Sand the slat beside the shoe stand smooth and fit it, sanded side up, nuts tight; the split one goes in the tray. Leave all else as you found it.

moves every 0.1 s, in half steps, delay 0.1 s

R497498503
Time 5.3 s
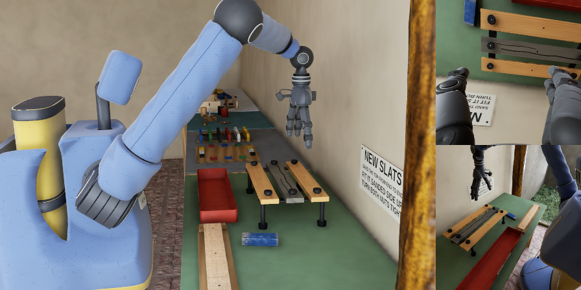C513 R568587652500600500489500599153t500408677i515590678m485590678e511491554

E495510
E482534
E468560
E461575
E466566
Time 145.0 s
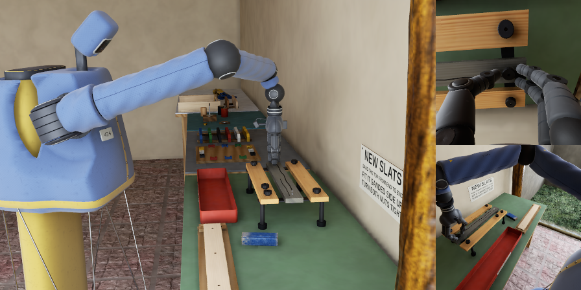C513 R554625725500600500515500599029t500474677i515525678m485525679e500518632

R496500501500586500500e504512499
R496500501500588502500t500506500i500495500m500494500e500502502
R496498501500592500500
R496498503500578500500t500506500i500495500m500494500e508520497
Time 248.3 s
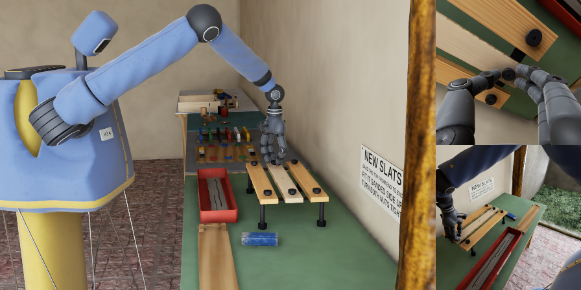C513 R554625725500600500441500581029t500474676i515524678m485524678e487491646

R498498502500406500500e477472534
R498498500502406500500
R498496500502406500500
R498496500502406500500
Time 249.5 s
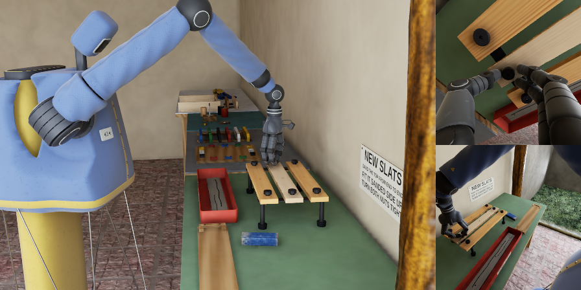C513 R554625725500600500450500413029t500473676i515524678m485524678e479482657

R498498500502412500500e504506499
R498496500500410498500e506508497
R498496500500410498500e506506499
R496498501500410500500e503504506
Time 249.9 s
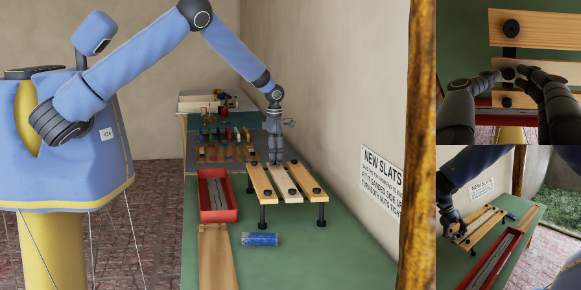C513 R554625725500600500512500401029t500473676i515524678m485524678e479482656

R496500501500410500500e503504504
R496500503500410500500t500502500i500497500m500498500e504508501
R498500500502412500500t500504500i500496500m500496500e508508497
R498500500500414500500e503504504
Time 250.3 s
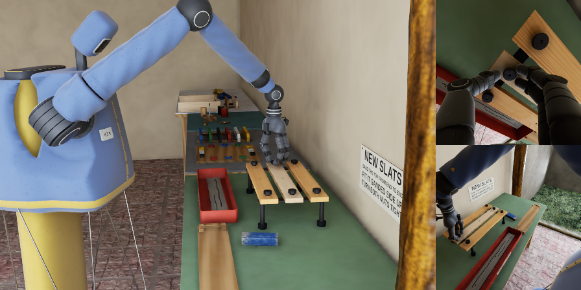C513 R554625725500600500569500428027t500474676i515523678m485524677e479482657

R496500501500440500500t500504500i500496500m500496500
R496498503500474500500t500504500i500496500m500496500
Rt500504500i500501500m500500501
R498498500500500500500t500501500i500499500
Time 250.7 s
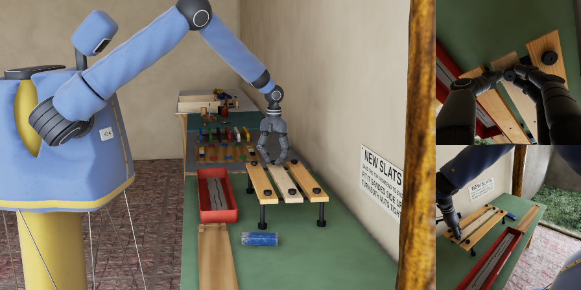C513 R553626725500600500590500456020t500479677i515521678m485520678e479481657

R498498500500502500500t500505498i500495498m500496498
R500498500500530500500t500510496i500490497m500491497e530532467
R500498502500566500500t500513495i500488496m500489496e559568429
R502498502500590500500e566586422
R502496500500596500500t500513495m500488496
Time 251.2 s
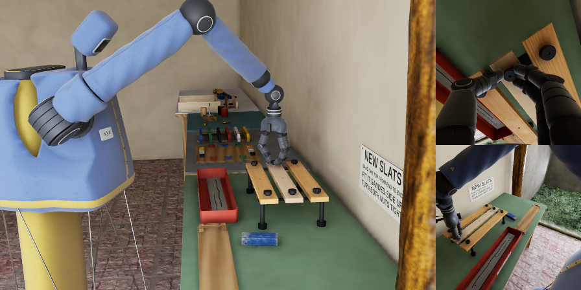C513 R553626726500600500578500438017t500480676i515519678m485520678e484487650

R500496502498596500500
R500496502498594500500m500490497
R502496502498594500500
R502496500500596500500
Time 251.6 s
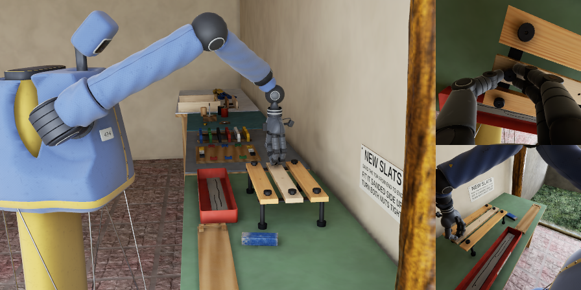C513 R554626726500600500522500402016t500480676i515518677m485519678e491498642

R502496500500594500500
R502496498500592500500e516532488
R502496498498590500500
R502496498498592500500
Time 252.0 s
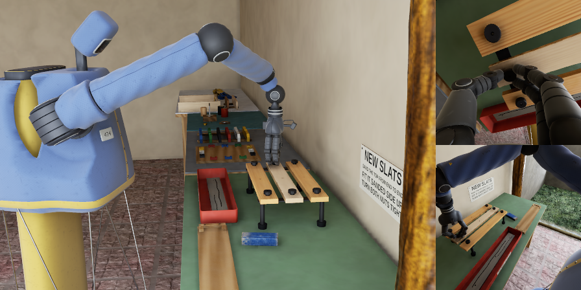C513 R554626725500600501456500410016t500480676i515518677m485519678e495506637

R502496498498594500500e514534488
R499496496500594500500
R499496496500594500500
R499496496500594500500
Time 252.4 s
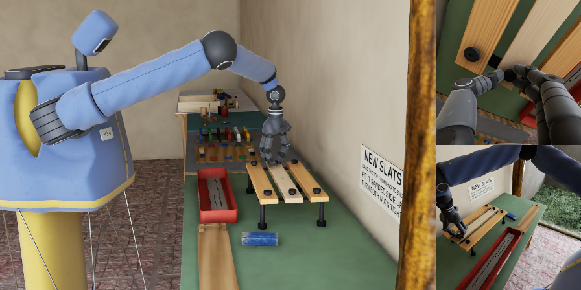C513 R555626725500600500410500457016t500480676i515518677m485519678e498512634

R499496496498594500500e509528495
R497496496498592500500i500491497m500488495e501502504
R497496496498590500500
R497496496500588500500e500500500
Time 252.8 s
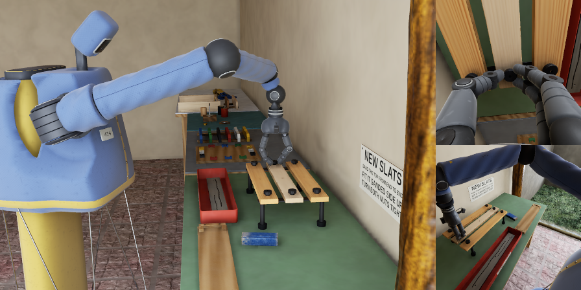C513 R555626724500600500402500522016t500481676i515518678m485520678e500517632

R497496496500590500500e498496500
R495494497498592500500
R496496499498594500500e504512497
R496496499500592500500e502502500
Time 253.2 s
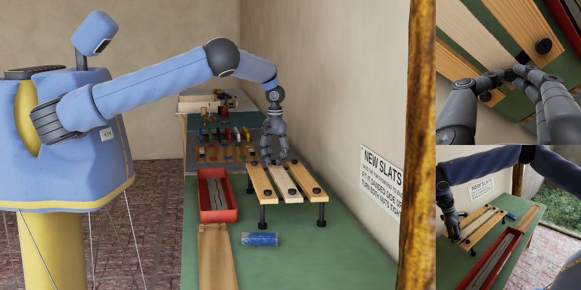C513 R554626724500600500436500577016t500481676i515518678m485520678e500518632

R496494499500590500500e498494502
R496496499500590500500e502506500
R496496501500590500500e499496504
R496494501500590500500e499496504
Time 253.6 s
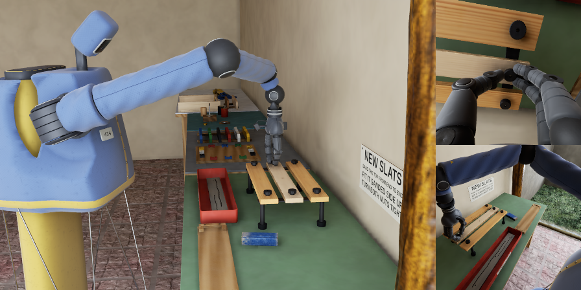C513 R554626724500600500496500600016t500481676i515519678m485520678e500518631

R496494501500590500500e501500504
R496496501500590500500e501500504
R496494503500590500500e503504504
R498494502500590500500e499496506
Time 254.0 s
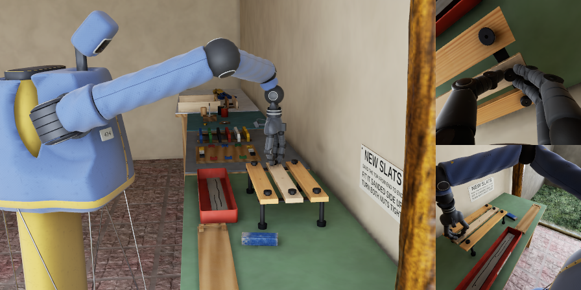C513 R553626724500600500557500582016t500481676i515519678m485520678e500517631

R498496502500590500500t500509497i500492498m500491497e501500506
R498494502500592500500t500503499i500497499m500497499
R498496502500586500500t500499500i500501500m500501500e510528499
R498496500500556500500t500498500i500502500m500502500e505512503
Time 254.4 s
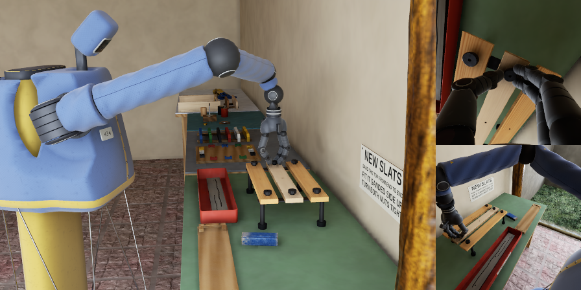C513 R553626725500600500595500531017t500480676i515519678m485520678e500518632

R498496500500522500500t500498500i500504500m500504500e497492508
R498496500500504500500t500497500i500504500m500504500
Rt500498499i500503500m500503500
Rm500501500
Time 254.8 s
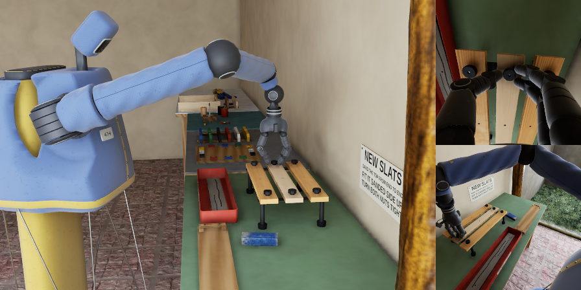C513 R553626725500600500600500506024t500477677i515522678m485523678e500518632

Rt500499500i500502500
R498496502500494500500t500498501e499494506
R498494502500462500500m500501500e485458520
R501492504500428500500e478444527
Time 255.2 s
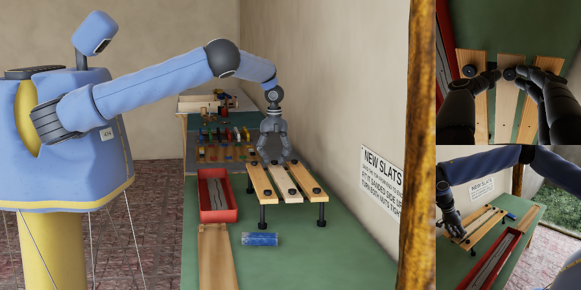C513 R553626725500600500599500510028t500475676i515525678m485524678e500517632

R500494502500410498500e481454523
R498496502500406500500
R500498500500408500500
R500498500502408500500
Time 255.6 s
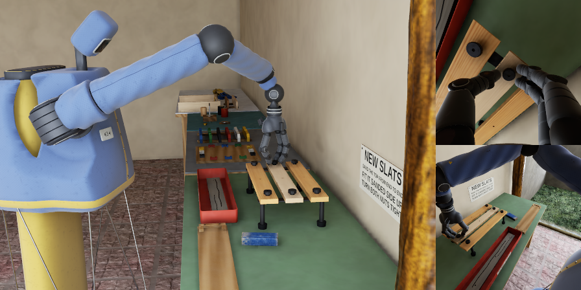C513 R553625725500600500574501568029t500474677i515525678m485525678e496507637

R498498500502408500500
R498498500500408500500
R498496500500406498500
R498498502500406498500
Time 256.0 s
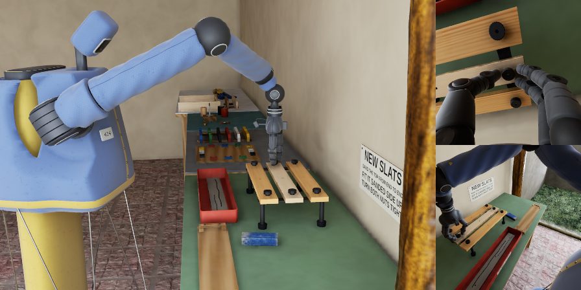C513 R554625725500600500516500599029t500474677i515525678m485525678e493501640

R498498502502406500500e481468525
R498498500500406500500
R500496500500406500500
R498498502502406500500e478470529
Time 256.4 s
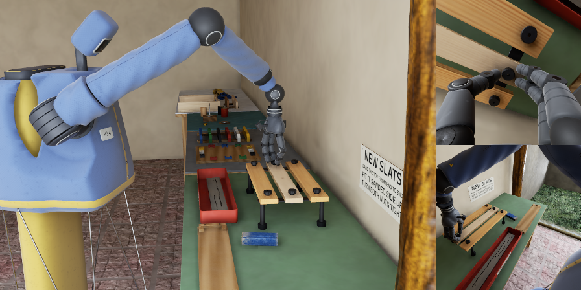C513 R554625725500600500451500587029t500474677i515525678m485525678e489493644

R498498502502406500500
R498496500502406498500
R496498501500406498500
R498498500500408500500
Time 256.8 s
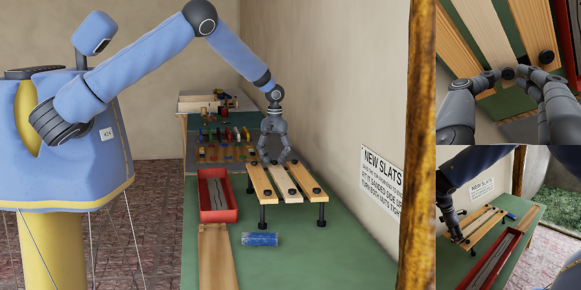C513 R554625725500600500407500537029t500474677i515525678m485525678e483486651

R498498500500408500500
R498498500502410500500e489490520
R498498500502410500500e499500504
R498496500502410500500e507508495
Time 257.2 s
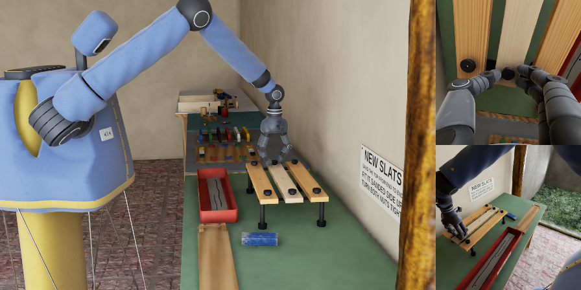C513 R554625725500600500404500472029t500474677i515525678m485525678e479482657

R498498500500410500500e506506497
R498498500500412498500e504506499
R496498503500410498500e504506499
R496496503502410500500e504506499
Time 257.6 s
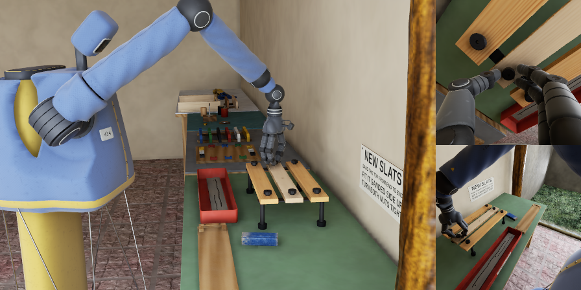C513 R554625725500600500440500420029t500474677i515525678m485525678e479482657

R498496500500410500500e501502504
R498498498500410500500e503504504
R496498501500412500500e508508497
R498498500500412500500e504506499
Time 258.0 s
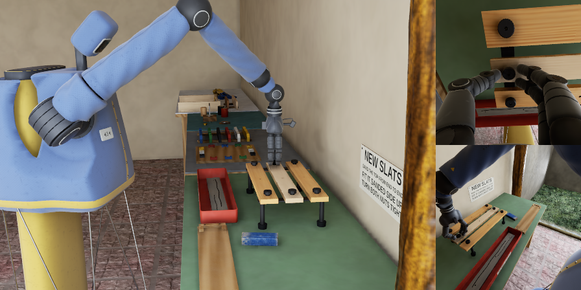C513 R554625725500600500500500400029t500474677i515525678m485525678e479482657

R498498500502410500500e504506501
R498500500500410500500e506508497
R496500501500410500500t500506500i500494500m500495500e506508501
R496502503500410500500e504508501
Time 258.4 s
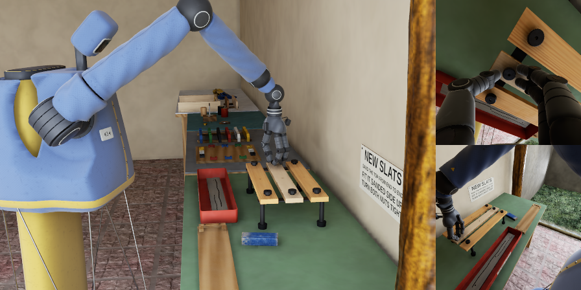C513 R554625725500600500560500420029t500474677i515525678m485525678e479482656

R496500501500418500500t500506500e506508499
R496500501500450500500t500506500i500494500m500495500
Rt500503499i500496499m500498500
R498498500500498500500t500509496i500492497m500495498
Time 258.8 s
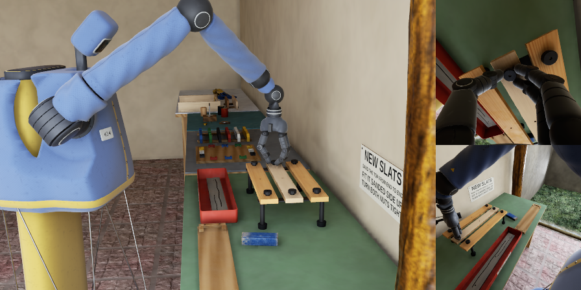C513 R553626725500600500590500456019t500479678i515521679m485520678e479482656

Rt500514494i500488495m500491496
R498498500500508500500t500517492i500486494m500488495e512514488
R498498502500542500500t500518492i500485494m500487495e538544454
R500496502500576500500t500519492i500485494m500486495e553566436
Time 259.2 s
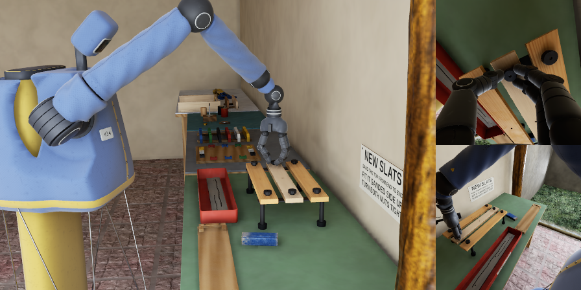C513 R553626725500600500588500452016t500481676i515519678m485519677e480483656

R502496500500594500500
R502496502500598500500
R500496502498598500500
R500496502498598500500
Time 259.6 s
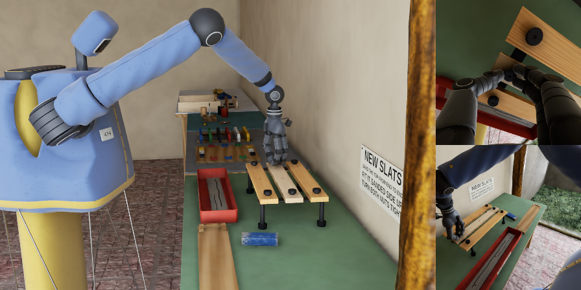C513 R554626726500600500540500408016t500481676i515518677m485519677e489494645

R502496500500596500500
R502496500500596500500
R502496498500596500500
R502496498498596500500e516534488
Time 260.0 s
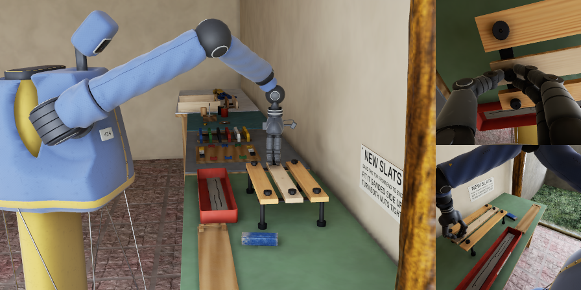C513 R554626726500600500471500404016t500481676i515518677m485519677e494502639

R500496498498592500500e511524494
R500494498498590500500
R500494498500592500500
R499496496500594500500
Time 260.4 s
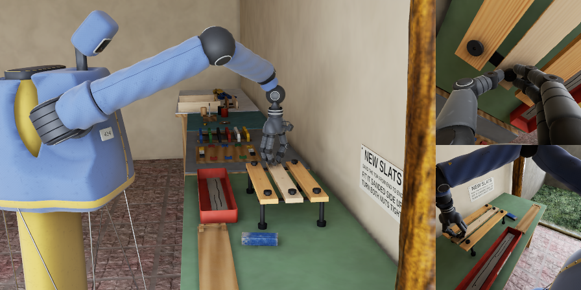C513 R555626725500600500418500442016t500481676i515518677m485519678e496508636

R499494496500594500500
R497494496498596500500e511530492
R497494496498596500500
R498494498498594500500
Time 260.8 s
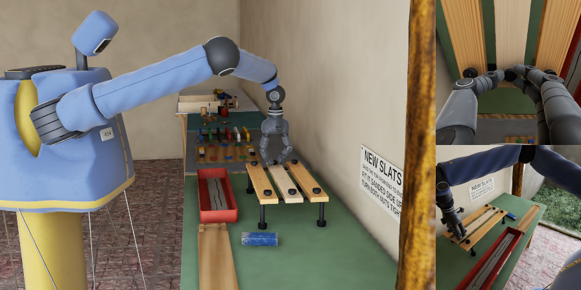C513 R555626725500600500400500507015t500481676i515518677m485519678e500516633

R498494498500586500500e502506502
R498496498500576500500e488466512
R496494499500570500500e480446519
R496494499500568500500e486462516
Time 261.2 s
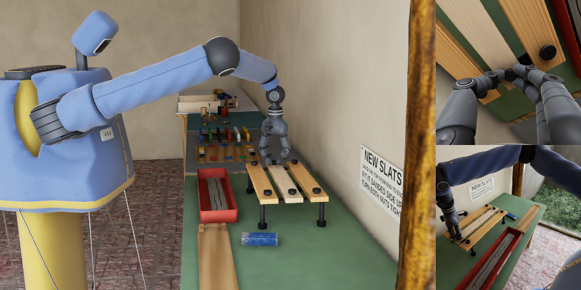C513 R555626724500600500422500562015t500482676i515519678m485520678e500516632

R496494501500570502500e495488507
R496496501500570502500e497492507
R496496501500568500500
R496494501500568500500e504510499
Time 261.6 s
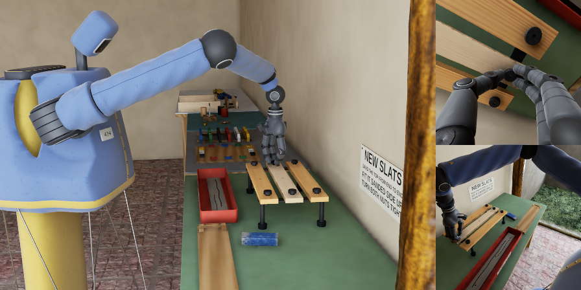C513 R554626724500600500461500592016t500482676i515518678m485520678e497510634

R498496500500570500500i500486495m500484494e499498504
R498496500500568500500
R498494502500552500500e504508501
R498496500500536500500
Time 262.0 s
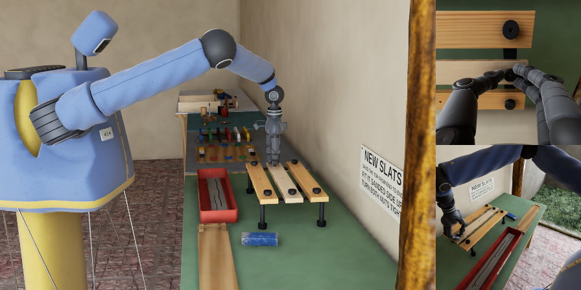C513 R554626724500600500507500600016t500482676i515518678m485520678e497510634

R498498500500498500500
hold
hold
hold
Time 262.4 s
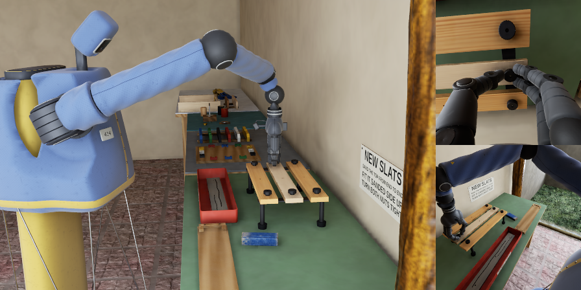C513 R554626724500600500509500600015t500482676i515518678m485520678e498511633

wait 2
R498498502500506500500t500524489i500482493m500479491
R498498502500526500500t500525487i500481492m500477490
R496498503500548500500i500481492e499498506
R496498501500560500500t500526487
R494496503498562500500e504510501
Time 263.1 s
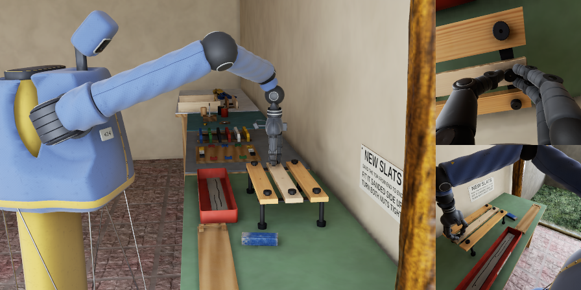C513 R554626724500600501526499597015t500482676i515518678m485520678e498511633

R496496503500564500500e503504504
R498498500500558500500i500485494m500475490e497492508
R498496500500538500500
Ri500489495m500473489
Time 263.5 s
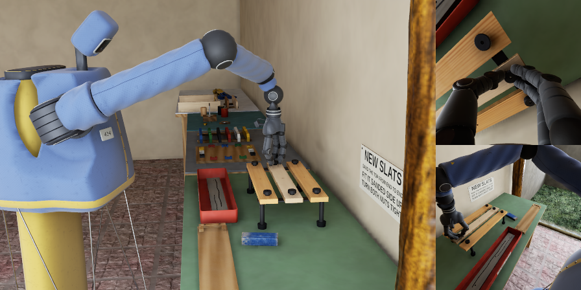C513 R553626725500600500564499577013t500483676i515513676m485523678e497510634

hold
hold
Rt500520491i500493497m500477491
Rt500508497i500497499m500491497
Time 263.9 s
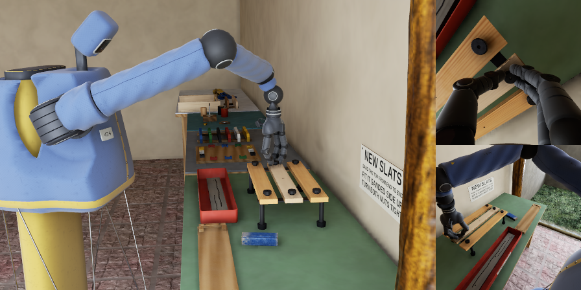C513 R553626725501600500569499572012t500483675i515512676m485523678e497510634

Rt500499500i500501500m500501500
R498494500t500498500i500502500m500502500
R498478500t500497500i500503500m500502500
R498458500t500496500i500504500m500503500
R494442499t500493500i500511500m500505499e487468506
R488438500498496502500i500509501m500502500e477450511
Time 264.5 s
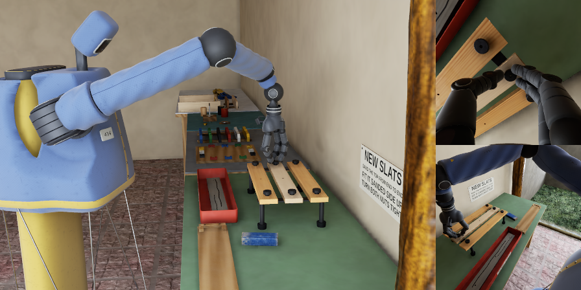C513 R553622724500600500569499572019t500479676i515515677m485527678e497508633

R476440499498476502500t500488501i500516501m500509500e471442510
R464446499498452500500t500482501i500520501m500516500e472446500
R451454499500440500500t500475501i500526501m500523500e470448490
R447454497500438500500t500473500i500528500m500527500
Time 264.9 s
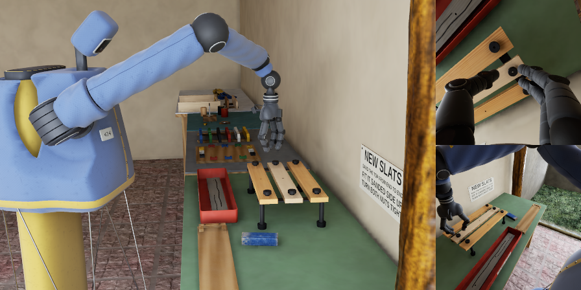C513 R549611724500600499556500583044t500467677i515531678m485535678e491497634

R447456497500438500500t500472500i500529500m500528500
R445456500500436500500t500472500i500528500m500528500
R445456500500436502500t500471500i500528500m500523500e466450491
R447458499500438502500t500474499i500525499m500518500e465450493
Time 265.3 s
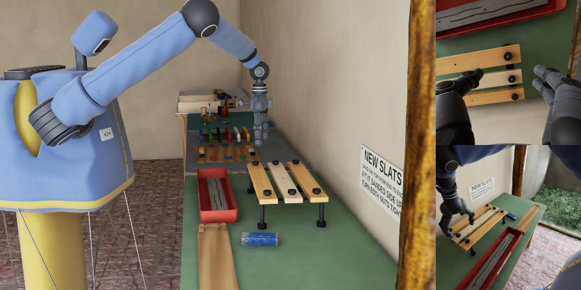C513 R538602723501600500514500599111t500434677i515565679m485568679e484485631

R455464498500448500500t500482499i500516499m500514499
R464472499500460500500t500493499i500508499
R480482501500478502500
R494492501498492502500
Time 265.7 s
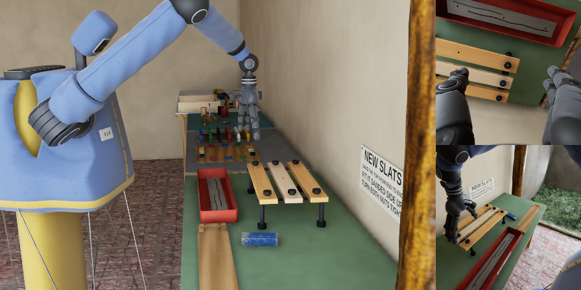C513 R529594723501600500475500597153t500407677i515590678m485589678e477476629

hold
hold
hold
R496498503
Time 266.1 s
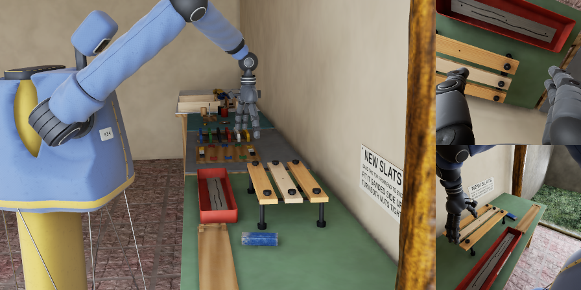C513 R528594723500600499472501596153t500408676i515590678m485590678e476475629

hold
hold
hold
hold
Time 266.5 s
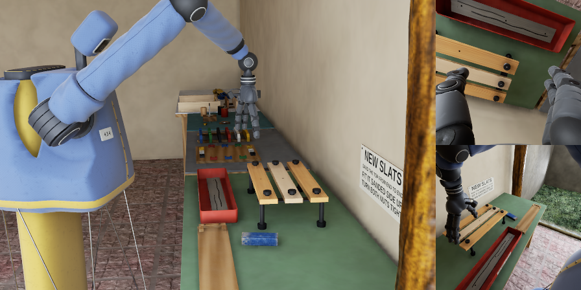C513 R528594723500600499472501596153t500408676i515590678m485590678e476475629

hold
hold
hold
hold
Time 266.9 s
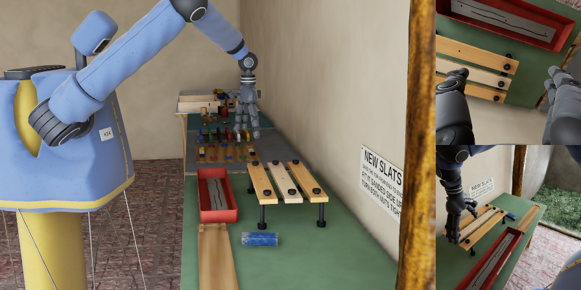C513 R528594723500600499472501596153t500408676i515590678m485590678e476475629

done
